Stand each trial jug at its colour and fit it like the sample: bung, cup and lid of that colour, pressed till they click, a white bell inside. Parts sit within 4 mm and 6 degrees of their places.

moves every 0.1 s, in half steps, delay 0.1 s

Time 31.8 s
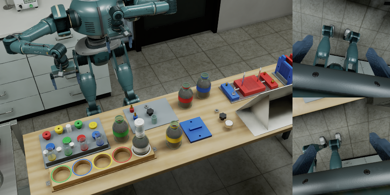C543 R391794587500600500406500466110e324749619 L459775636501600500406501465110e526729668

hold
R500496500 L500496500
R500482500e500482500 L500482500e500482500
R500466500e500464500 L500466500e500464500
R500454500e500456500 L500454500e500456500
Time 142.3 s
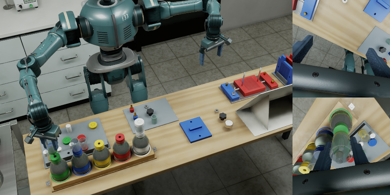C543 R392786479500600500403500526037e367734549 L576768598500600500419500441110e581729671

R502534499
R500536500
R500536500
R500536500
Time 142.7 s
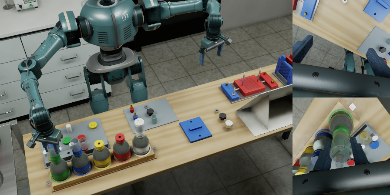C543 R392795479500600500403500526037e367738549 L576768598500600500419500441110e581729671

R500534500
R500540500
R500542500
R500544500
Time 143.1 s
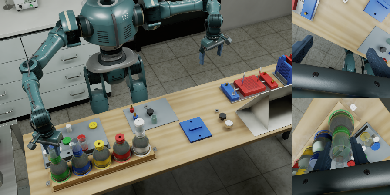C543 R392795479500600500403500526037e368738549 L576767599500600499419500441110e581729671

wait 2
R500530500
R500516500
R500506500
R500498500
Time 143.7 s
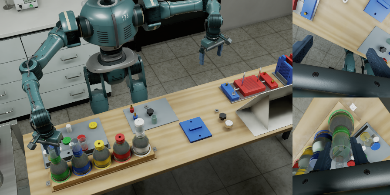C543 R392795479500600500403500526037e367738549 L576768598500600500419500441110e581729671

R500496500e499490498
hold
hold
hold
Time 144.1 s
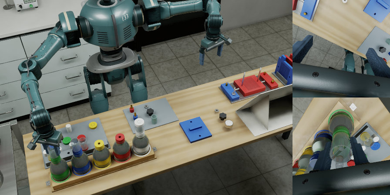C543 R392795479500600500403500526037e367737549 L576767598500600500419500441110e581729671

R500500500
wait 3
R500500500500500500510
R500500500500500500509
hold
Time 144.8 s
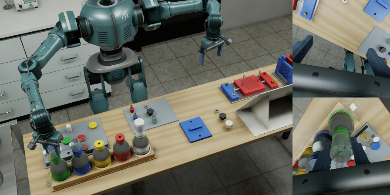C543 R392795479500600500403500526043e367737549 L576768598500600500419500441110e581729671

hold
R500488500500500500505
R500460500
R499440502500500500503
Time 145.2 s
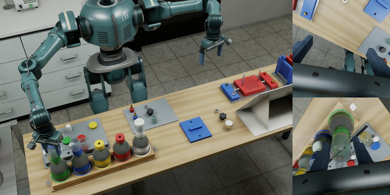C543 R392793479500600500403500526051e367736549 L576768598500600500419500441110e581729671

R493440512
R483458529
R466484557
R455514577
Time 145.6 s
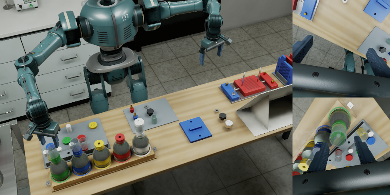C543 R390782483500600500403500526052e358733553 L576768598500600500419500441110e581729671

R453548577
R459574563e434516553
R468592548
R476598534
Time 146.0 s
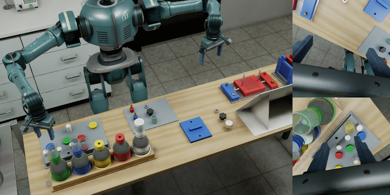C543 R381794498500600500403500526052e343737564 L576768598500600500419500441110e581729671

R480602526
R484592519
R491572511
R495546505
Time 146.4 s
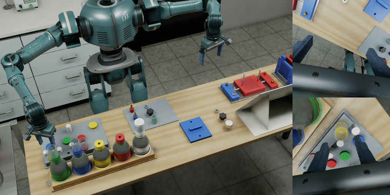C543 R377812503500600500403500526052e341741567 L576768598500600500419500441110e581729671

R501522502
hold
hold
R500498500
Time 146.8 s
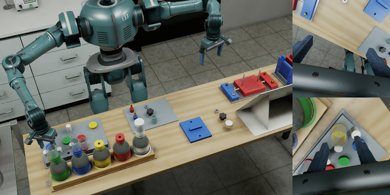C543 R376819504500600500403500526052e341743567 L576768598500600500419500441110e581729671

hold
R499498498
R499498498
R500498500
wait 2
R502516493
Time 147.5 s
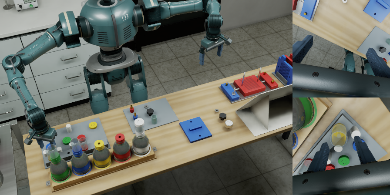C543 R376818504500600500403500526052e341743567 L576768598500600500419500441110e581729671

R505534488
R504542491
R501540498e511508493
R500534500
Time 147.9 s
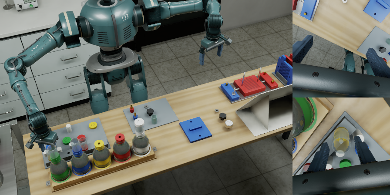C543 R377825502500600500403500526052e344746564 L576768598500600500419500441110e581729671

R500526500
R500514500
hold
R500500500
